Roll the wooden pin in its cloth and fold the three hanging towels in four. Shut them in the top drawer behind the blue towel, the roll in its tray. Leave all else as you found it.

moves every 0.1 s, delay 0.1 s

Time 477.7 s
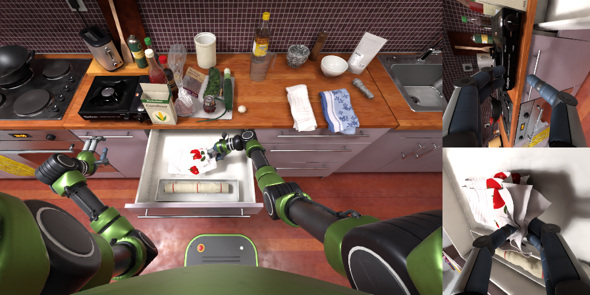C560 R491724367450586500586550499000t500496646i512507648m488507647e548647290 L378674357501541591500591459036t500527645i512474646m488473647e439656256 E500560

R528505500501500503500
R526506500
R524507499500500502500
R521509499
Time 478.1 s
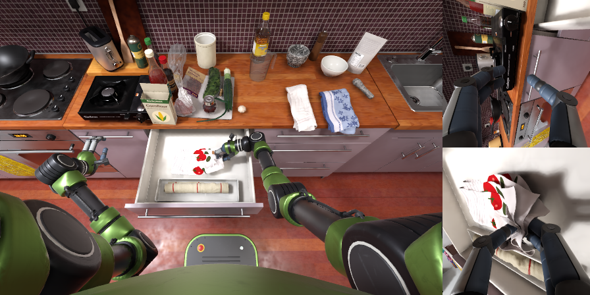C560 R500726367447585501585553499000t500496646i512507648m488507647e552647291 L378674357501541591500591459036t500527645i512474646m488473647e439656256 E500560

R518511499
R512513500500500501500
R507514500
R503513499
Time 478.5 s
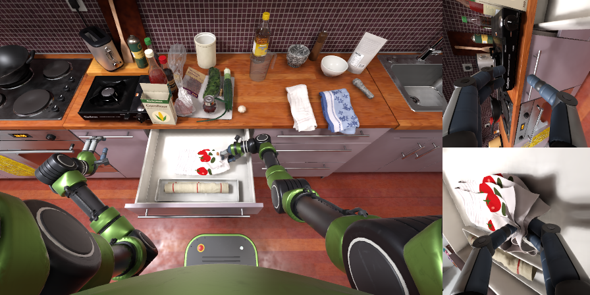C560 R506729367446584501584554499000t500496646i512507648m488507647e554645294 L378674357501541591500591459036t500527645i512474646m488473647e439656256 E500560

R501510499
R501506498
hold
hold
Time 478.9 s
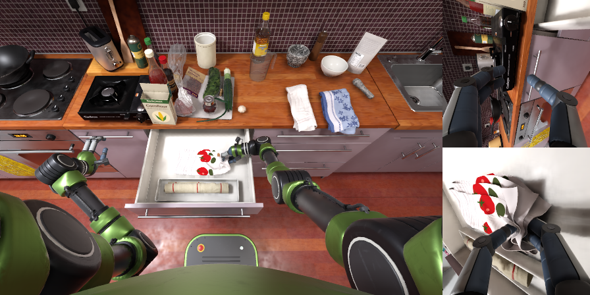C560 R506734367445584501584555499000t500496646i512507648m488507647e554642300 L378674357501541591500591459036t500527645i512474646m488473647e439656256 E500560

hold
R500499499t500529481i500475486m500476487
Rt500519488i500484491m500485491
R501498499t500499497i500501497m500501497
R503498499500500499500t500484500i500512499m500513499
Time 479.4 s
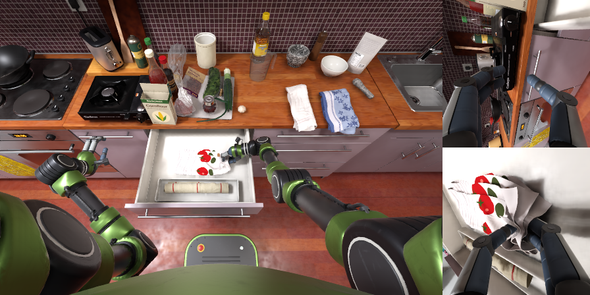C560 R506734367445584501584555499000t500495645i512508647m488508646e554642300 L378674357501541591500591459036t500527645i512474646m488473647e439656256 E500560

R505497499t500481501i500514500m500514500
R507497499500500498500t500483502i500513501m500513501
R510497499500500496500t500493500i500506500m500506500
R512496499500500495500t500499500i500501500m500501500
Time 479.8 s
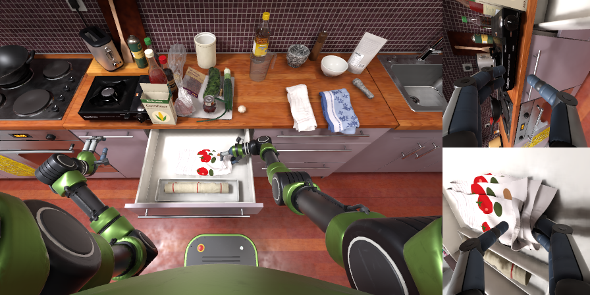C560 R508733367447585500585553499027t500477646i512521647m488521646e554643298 L378674357501541591500591459036t500527645i512474646m488473647e439656256 E500560

R513495499500500493500
R513492499500500492500t500501500
R512488499500500491500
R510483499500500489500
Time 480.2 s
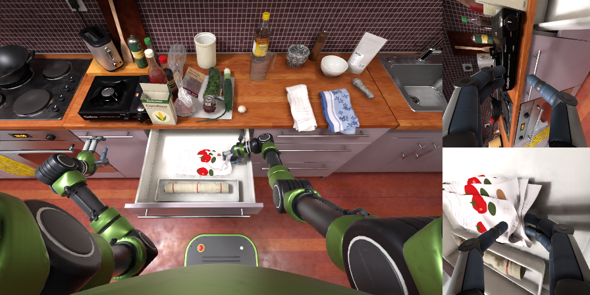C560 R513731367455589500589545499027t500477646i512521647m488521646e555646292 L378674357501541591500591459036t500527645i512474646m488473647e439656256 E500560

R506476499500500488500
R503469499500500486500
R500461498500500487500
R498457498500500488500
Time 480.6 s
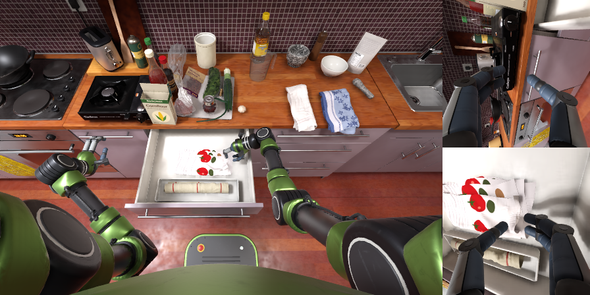C560 R515724367467594500594533499026t500477646i512521647m488521646e554649286 L378674357501541591500591459036t500527645i512474646m488473647e439656256 E500560

R498466499501500492500
R499481499
hold
hold
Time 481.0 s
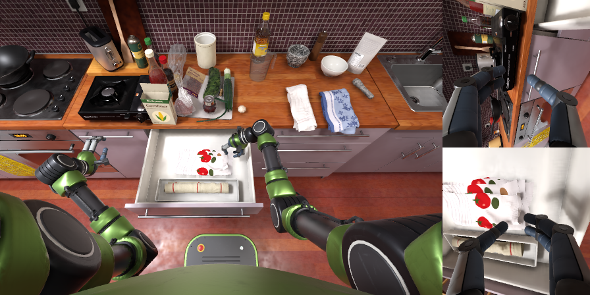C560 R514714367476597501597524499026t500477646i512521647m488521646e553651282 L378674357501541591500591459036t500527645i512474646m488473647e439656256 E500560

hold
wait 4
R500499500
hold
hold
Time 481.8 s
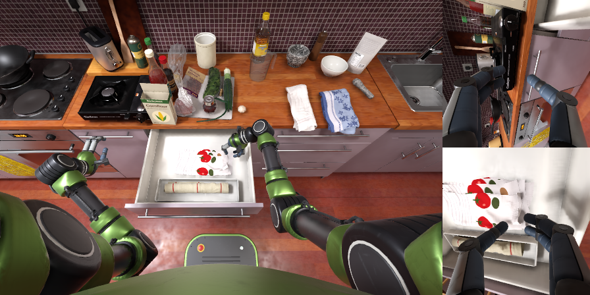C560 R514713367476597501597524499026t500477646i512521647m488521646e553651281 L378674357501541591500591459036t500527645i512474646m488473647e439656256 E500560

hold
R501497499502498498500t500496500i500505500m500504500 L507500500t500505500i500496500m500496499
R502493499504496495500t500488500i500513500m500513500 L514500502501500500500t500513500i500487500m500488499
R503489499507493492500t500480500i500520500m500521500 L525501504502500500500t500517500i500483500m500484500
R504485500510490490500t500482500i500518500m500518500 L533502506
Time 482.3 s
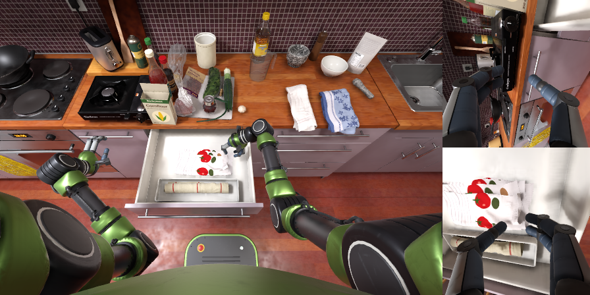C560 R514713367478597502598522501036t500473646i512526647m488526646e553651281 L380674357501541591500591459046t500532645i512469647m488469646e440657255 E500560

R504483500512489488500 L538503507502500500500t500507500
R504482500513488487500m500505500 L539502507503500500500m500497500
R504482500513488487500 L539503507503500500500
R503482499512488488500 L539503507503500500500
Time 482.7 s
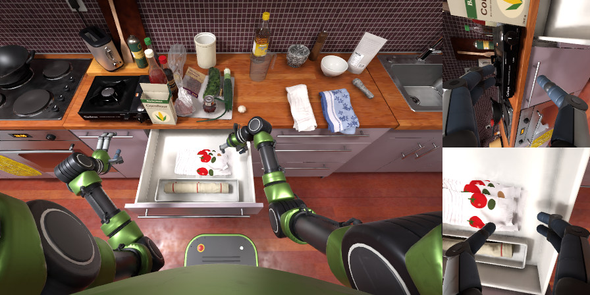C560 R516708368490599512599508515070t500456646i512543647m488543647e551652278 L391675360501539592500592461070t500545645i512457647m488457647e445657251 E500560

R504482500512489488500 L539503508503500500500
R504482500512489488500 L540503508503500500500
R505483500513488487500 L540502507503500500500
R504483499513488487500 L540503507503501500500
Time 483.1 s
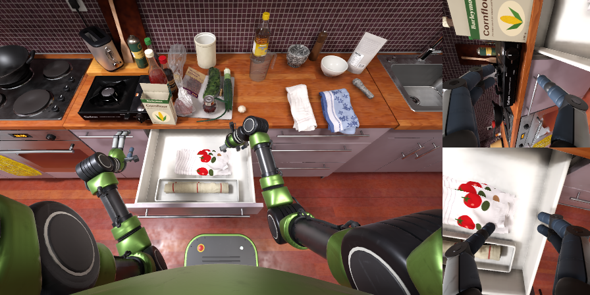C560 R517702369502597526596491528071t500455646i512543647m488543647e550653275 L404676363501536593500593464071t500545645i512456646m488456647e449657245 E500560

R505483500513488487500 L540503507503501500500
R505484501512488488500 L539503507
R505487500512488488500 L537503506503500500500
R505489500512488487500 L535504505503500500500
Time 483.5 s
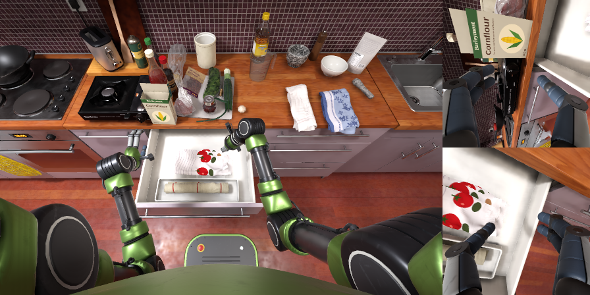C560 R519696370512590542587470540071t500455646i512543647m488543647e550654270 L419677366501533594499594467071t500545645i512456646m488456647e449656239 E500560

R504492500513489487500 L532503505503500500500
R503493500513489487500 L531503504
R503494500513489488500 L530504504503501500500
R503495499513488488500 L530504503
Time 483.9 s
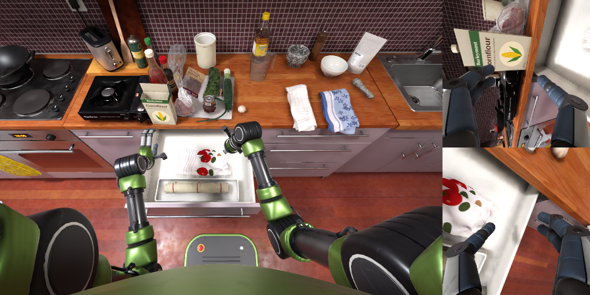C560 R520693370518581555576453544071t500455646i512543647m488543647e550655266 L429679367501531595499595469071t500545645i512456646m488456647e448656236 E500560

R504495499513488487500 L530504503503500500500
R504495499513488487500 L530503503503500500500
R504495500512488487500 L530504503503500500500
R503495500512488488500 L530504504
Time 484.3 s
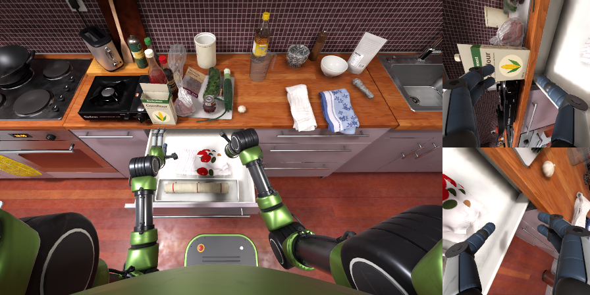C560 R521691371520568571560434546071t500455646i512543647m488543647e552656259 L440680369501527596499596473071t500545645i512456646m488456647e446655234 E500560

R504496500512488488500 L530504504503500499500
R504496500513489488500 L530504503
R505496500513489487500 L530504503503501500500
R504495500513489487500 L530504503503501500500
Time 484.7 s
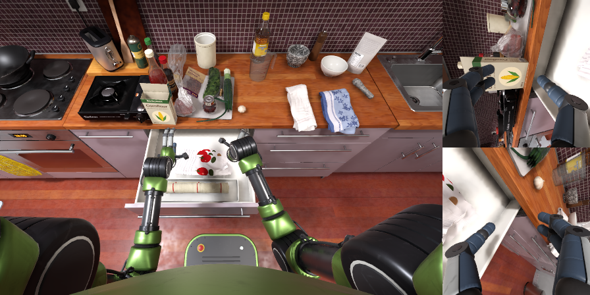C560 R523689371519556581545422544071t500455646i512543647m488543647e553657255 L449682370500525597500597475071t500545645i512456646m488456647e444655234 E500560

R505495501513488487500 L530504503
R505496501513488488500 L530504503502500500500
R505496501513488488500 L530503504503500500500
R505496500513488488500 L530504504503500500500
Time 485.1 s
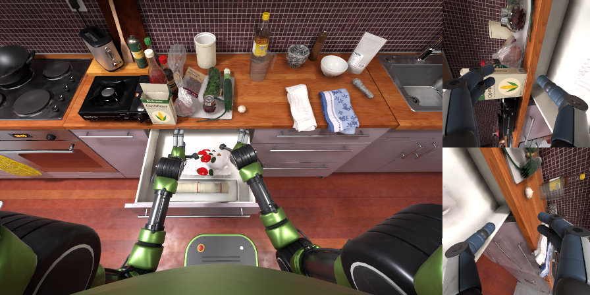C560 R524688372514541590527411536071t500455646i512543647m488543647e555657250 L459683371501522598500598478071t500545645i512456646m488456647e442656236 E500560

R505496500513488487500 L530504503503500500500
R505496500512489488500 L529504503
R504496500511491489500 L525503503502501500500
R503497500508493492500 L520502502
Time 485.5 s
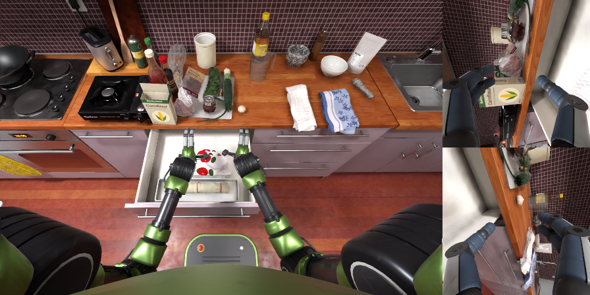C560 R525686373506526596509404525071t500455646i512544647m488543647e557657244 L469685373500519598500598481071t500545645i512456646m488456647e441656239 E500560

R502498500505495495500 L512501500
L506500499501500500500
R500499499 L502500499
hold
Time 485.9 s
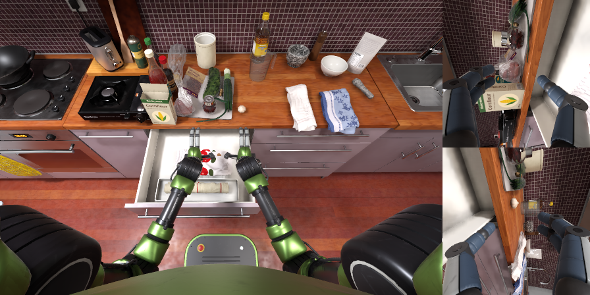C560 R526685373501518598500402518071t500455646i512543647m488543647e558657242 L474685373501518598499598482071t500545645i512456646m488456647e441656241 E500560

hold
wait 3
L499499499
hold
hold
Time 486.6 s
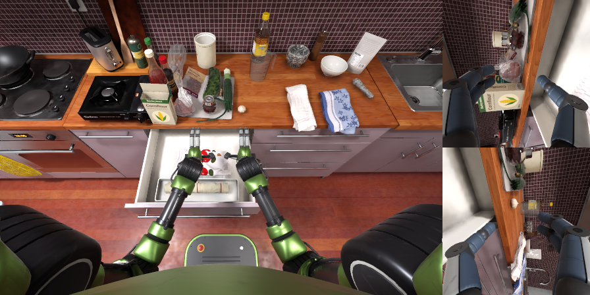C560 R526685373501518598500402518071t500455646i512543647m488543647e558657242 L474685374501517598500598483071t500545645i512456646m488456647e441656241 E500560

hold
hold
B500496500
B500489500
B500481500
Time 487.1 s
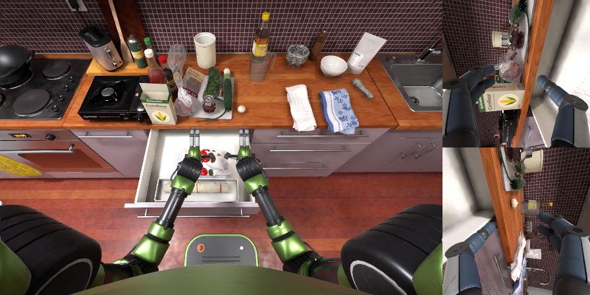C560 R526685373501518598500402518071t500455646i512543647m488543647e559657242 L474685374501517598500598483071t500545645i512456646m488456647e442656241 E500560

B500473500
B500466500
B500459500
B500453500
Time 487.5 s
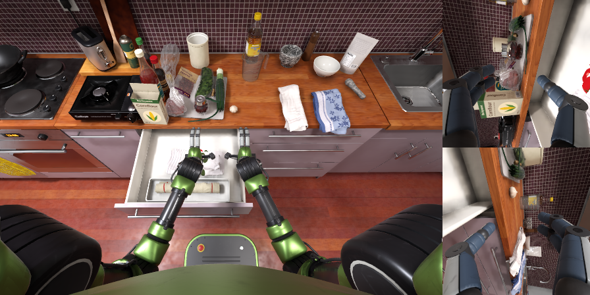C560 R526685373501518598500402518071t500455646i512543647m488543647e557657242 L475685373501517598500598483071t500545645i512456646m488456647e440656241 E500560

B499448500
B499443500
L501499499 B500439499
B500435499
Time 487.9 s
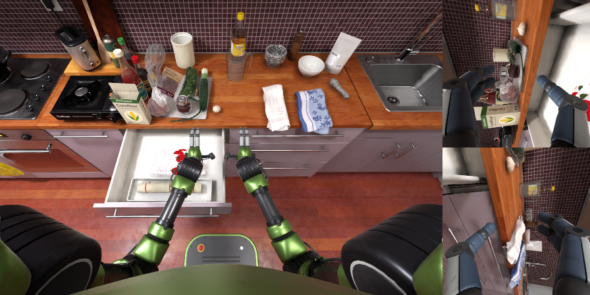C560 R526685373501518598500402518071t500455646i512543647m488543647e556657242 L474685374501517598500598483071t500545645i512456646m488456647e439656241 E500560

B500433500
B500431500
B499431500
B499431500
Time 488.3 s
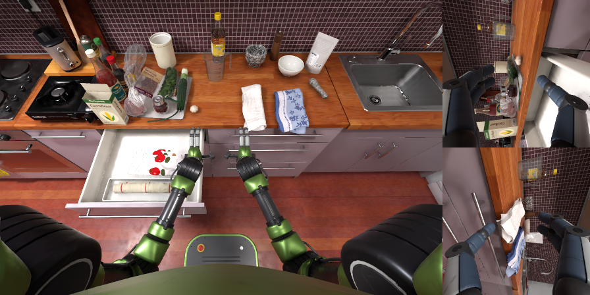C560 R526685373501518598500402518071t500455646i512543647m488543647e554657242 L474685374501517598500598483071t500545645i512456646m488456647e437656241 E500560

B500433500
B500434499
B499437499
B499441500
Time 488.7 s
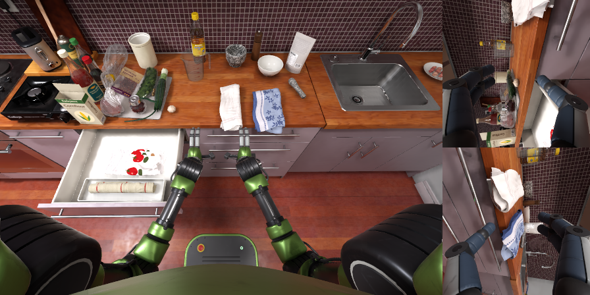C560 R526685373501518598500402518071t500455646i512543647m488543647e558657242 L474686374501517598499598483071t500545645i512456646m488456647e441656241 E500560

B500446500
B500451500
B500457500
B500463500
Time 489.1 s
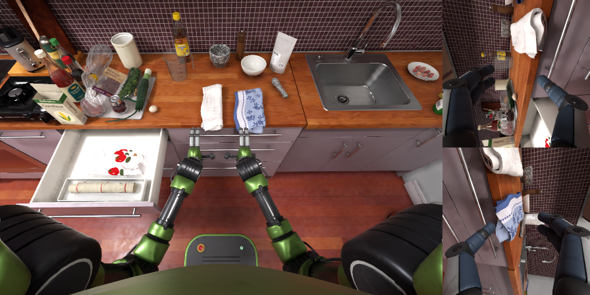C560 R525685373501518598500402518071t500455646i512543647m488543647e557657242 L473685374501517598499598483071t500545645i512456646m488456647e440656241 E500560

B500470500
B500477500
B500485500
B500493500
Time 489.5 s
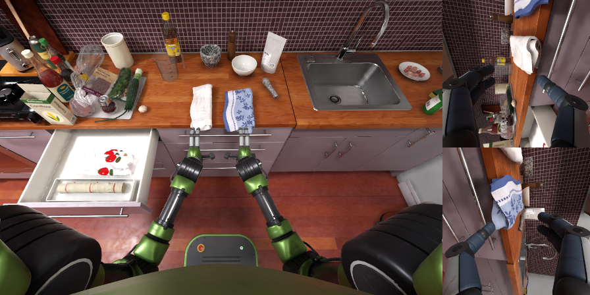C560 R525685373501518598500402518071t500455646i512543647m488543647e556657242 L473685374501517598499598483071t500545645i512456646m488456647e439656241 E500560

hold
hold
hold
hold
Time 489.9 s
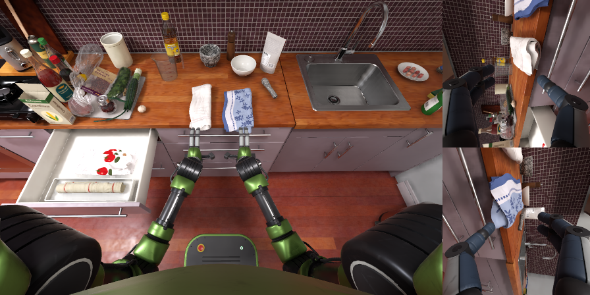C560 R526685373501518598500402518071t500455646i512543647m488543647e559657242 L474685374501517598500598483071t500545645i512456646m488456647e442656241 E500560

hold
hold
hold
hold
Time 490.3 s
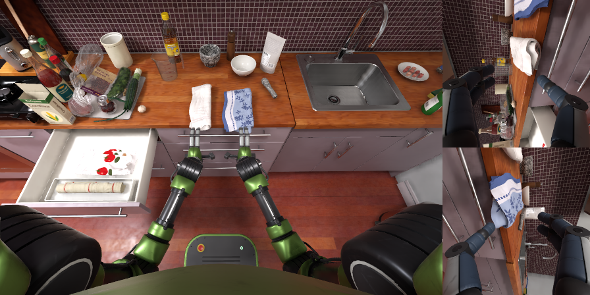C560 R526685373501518598500402518071t500455646i512543647m488543647e558657242 L474685374501517598499598483071t500545645i512456646m488456647e441656241 E500560

R499503503 L499503503
R498508507 L500508507
R498515513 L501515513
R497520518 L501520518
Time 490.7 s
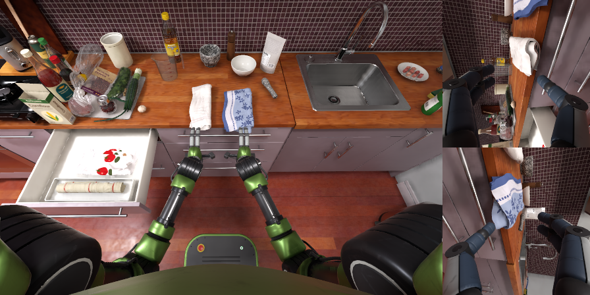C560 R526687375501518598500402518071t500455646i512543647m488543647e558657243 L474687375501517599500599483071t500545645i512456646m488456647e442656243 E500560

R497523520501500500500 L500523520
R496523521 L500523521
R497522522 L500522522
R497518523 L500518523
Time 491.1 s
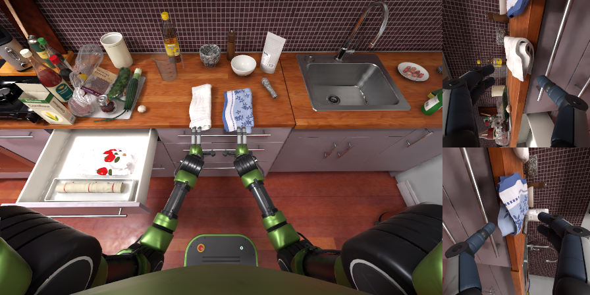C560 R524695382501517598500401517071t500455646i512543647m488543647e555657249 L474695382501517599500599483071t500545645i512456646m488456647e444657248 E500560

R498513523 L500513523
R499508522 L500507522
R500503522 L500503522
R500501522 L500501522
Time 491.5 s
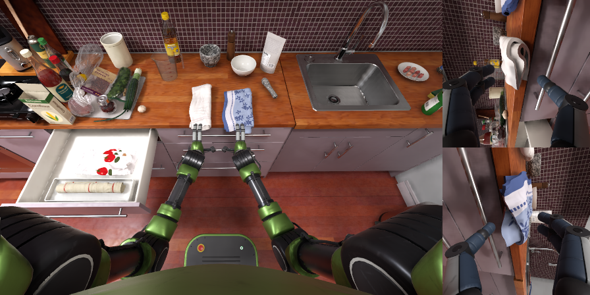C560 R524699390501517598500401517071t500455646i512543647m488543647e552656257 L474699390501517599500599483071t500545645i512456646m488456647e447657256 E500560

R500500522 L500500522
R500500522 L500500522
R500499519 L500499519
R500500514 L500500514
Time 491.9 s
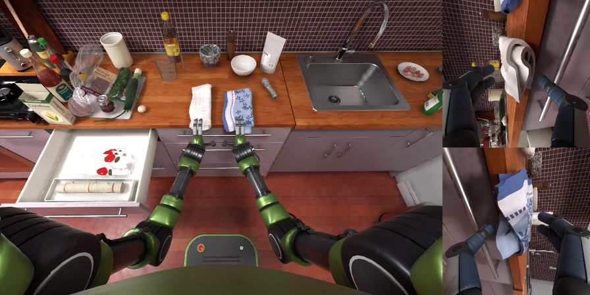C560 R524700397501517599500401517071t500455646i512543647m488543647e550655264 L474700398501517599500599483071t500545645i512456646m488456647e449656264 E500560

R500499508 L500499508
R500499503 L500499503
hold
hold
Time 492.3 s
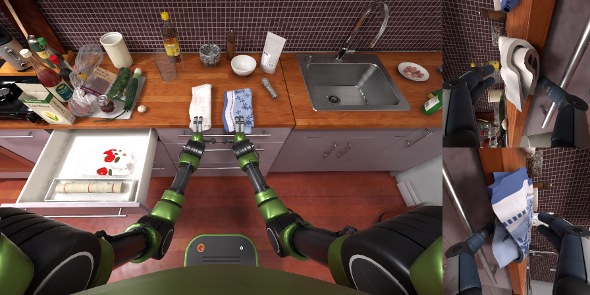C560 R524700400501517598500402517071t500455646i512543647m488543647e549655267 L474700401501517599500599483071t500545645i512456646m488456647e450655267 E500560

R500498499t500504500i500496500m500496500 L501498499t500495500i500504500m500504500
R500496499t500505500i500495500m500495500 L501496499i500505500m500505500
R500492499t500505500i500495500m500495500 L501492499500500499500t500495500i500505500m500505500
R500488499t500505500i500495500m500495500 L501488498t500495500i500505500m500505500
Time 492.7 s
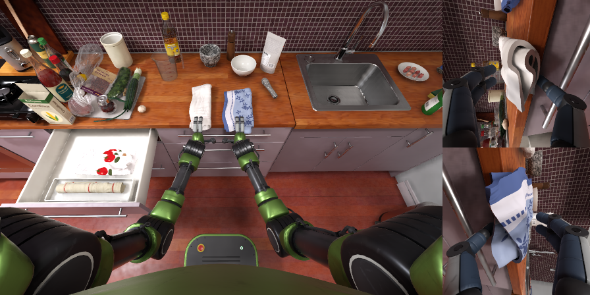C560 R524699400501517598500402517064t500459646i512540647m488540647e549655268 L475699401501517598500598483064t500541645i512460646m488460647e450655267 E500560

R500486498t500505500i500495500m500495500 L500486498t500495500i500505500m500505500
R500486498t500505500i500495500m500495500 L500486498t500495500i500505500m500505500
R500489499t500505500i500495500m500495500 L500489499t500495500i500505500m500505500
R500492499t500505500i500495500m500495500 L500492499t500495500i500505500m500505500
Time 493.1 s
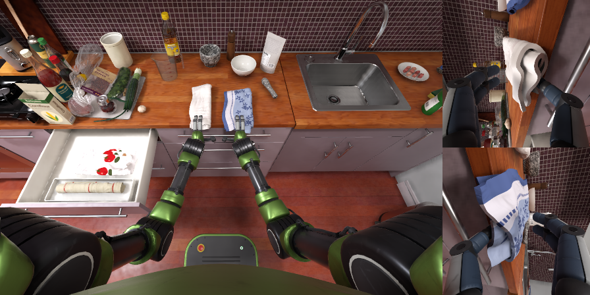C560 R524695400501517598500402517053t500464646i512535647m488535647e550655267 L475695401501517598500598483053t500535645i512465647m488465647e450655266 E500560

R500493500t500505500i500495500m500495500 L500493500t500495500i500505500m500505500
R500492501t500505500i500494500m500495500 L500492501t500495500i500505500m500505500
R500493503t500506500i500494500m500495500 L500493503t500495500i500505500m500505500
R500494505t500506500i500494500m500495500 L500494505t500495500i500505500m500505500
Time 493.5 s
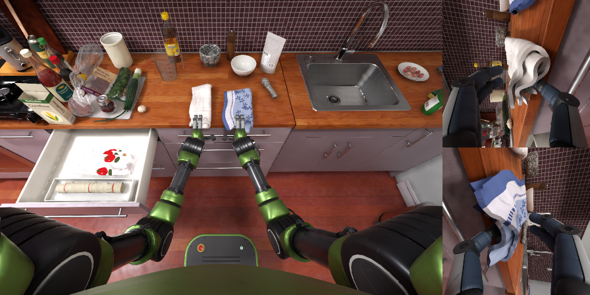C560 R524693400501518598500402518042t500469646i512528647m488529647e550655267 L475693401501517598500598483041t500530645i512471647m488471647e450655266 E500560

R500497507i500494500m500495500 L500498506t500495500i500505500m500505500
R501501506t500506500i500494500m500495500 L500500506t500495500i500505500m500505500
R500501504t500506500i500494500m500495500 L500502505t500495500i500505500m500505500
R500501502t500506500i500494500m500495500 L500502503t500495500i500505500m500505500
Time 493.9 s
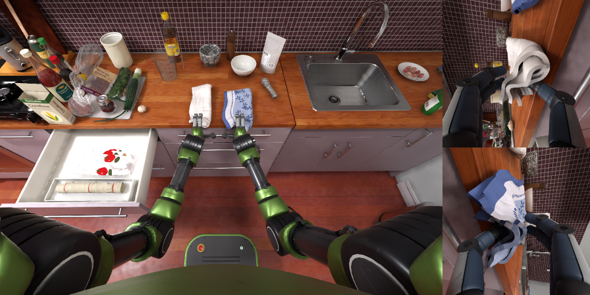C560 R524692403501517598500402517029t500476646i512521647m488523647e549655268 L475692403501517598500598483029t500523645i512477647m488477647e450655268 E500560

R500502500t500506500i500494500m500495500 L500502501t500495500i500505500m500505500
R500503499t500506500i500494500m500495500 L500502500t500495500i500505500m500505500
R500503499t500506500i500494500m500495500 L500503499t500495500i500505500m500505500
R500503499t500506500i500494500m500495500 L500503499t500495500i500505500m500506500
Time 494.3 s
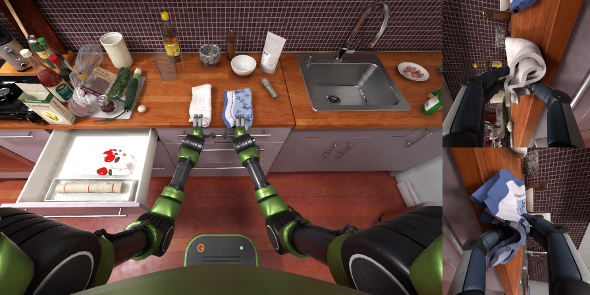C560 R524693403501517598500402517016t500483646i512515647m488517647e549654269 L475693404501517598500598483018t500517645i512483647m488482647e450655269 E500560

R500502499t500507499i500494499m500494499 Lt500495500i500505500m500506500
Rt500507499i500493499m500494500 L500501498t500495500i500505500m500506500
Rt500503499i500493499m500494500 Lt500495500i500506500m500506500
Ri500493499m500494500 Lt500494499i500506499m500507499
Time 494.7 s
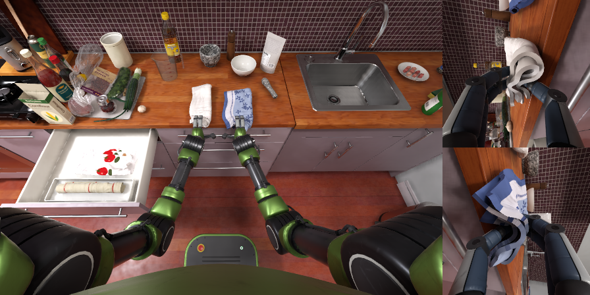C560 R524694403501517598500402517009t500486647i512511648m488513647e549654269 L475694404501517598500598483009t500514646i512487647m488488648e451655269 E500560

Ri500498499m500493499 L500499499t500498499i500507499m500508499
Rm500492499 Li500507499m500508499
Rm500492499 Li500507499m500503499
Rm500494499 Li500508499m500502498
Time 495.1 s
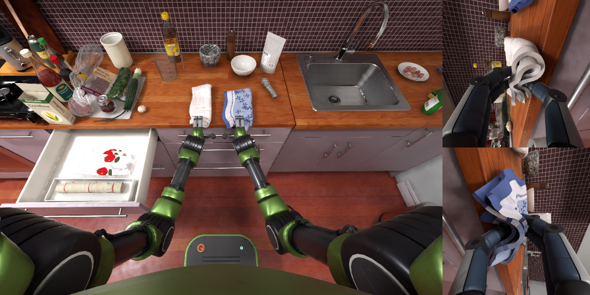C560 R524694403501517598500402517009t500484647i512511648m488509648e549654269 L475694404501517598500598483008t500516647i512491648m488491648e450655269 E500560

Rt500515494i500489496m500489495 Li500508499
Rt500526487i500480491m500481490 Li500506498m500504498
Rt500533481i500475487m500475486 Lt500485494i500512494m500513495
Lt500474487i500519489m500521491
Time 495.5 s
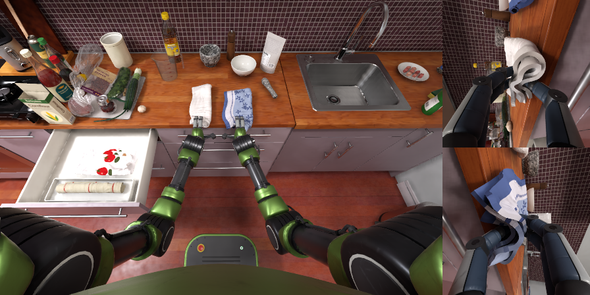C560 R524694403501517598500402517004t500486646i512508647m488507647e549654269 L475694404501517598500598483007t500516647i512493648m488491647e450655269 E500560

Lt500468482i500525486m500525487
Rt500530482
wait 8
R500495499 L500495499
R500490498 L500490498
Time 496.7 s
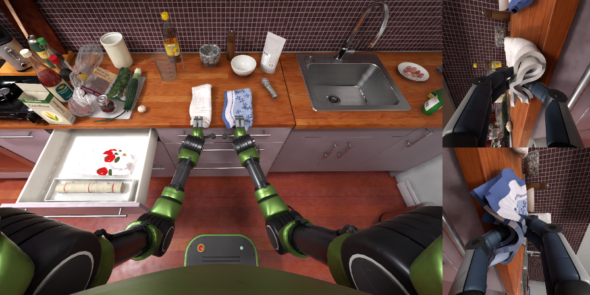C560 R524694403501517598500402517003t500487646i512507646m488507647e549654269 L475694404501517598500598483003t500514646i512494647m488493647e450655269 E500560

R500484497 L500484498
R501479497 L499479497500500501500
R501476497 L499476497
R501475497 L499474496
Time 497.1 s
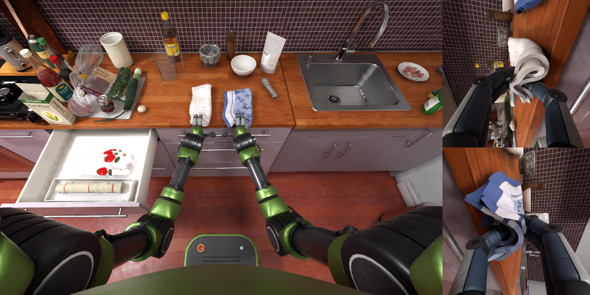C560 R524689402501517598500402517003t500487646i512507646m488507647e549655268 L474689403501517598500598483003t500514646i512494647m488493647e450655268 E500560

R501474496 L499474496
R501474496 L499474496
R501474496 L499475496
R501474496 L499475496
